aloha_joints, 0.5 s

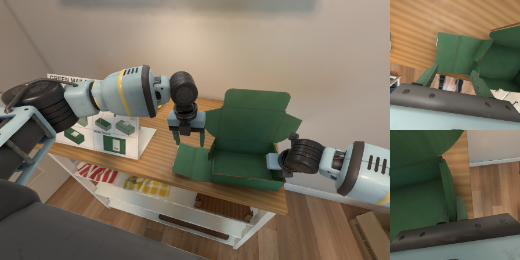R joints 100 41 -103 103 54 -63 67, 549 -186 20, 42 4 -91, 12 -99 2, 9. L joints 107 33 -89 98 89 -86 70, 498 132 127, 1 -7 -100, 10 -99 7, 76. Torso joints 461. Base. Head 15 44. Camera 157 22 532, 69 19 -69, 26 -97 0
[1.865, 0.581, -1.550, 1.709, 1.553, -1.509, 1.226, 0.69, 1.753, 0.712, -1.791, 1.802, 0.947, -1.093, 1.165, 0.08, 0.461, 0.000, 0.000, 0.000, 0.262, 0.769]

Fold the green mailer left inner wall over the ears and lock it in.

[1.793, 0.771, -1.575, 1.775, 1.511, -1.429, 1.103, 0.50, 1.742, 0.696, -1.802, 1.784, 0.936, -1.094, 1.165, 0.06, 0.461, 0.000, 0.000, 0.000, 0.262, 0.769]
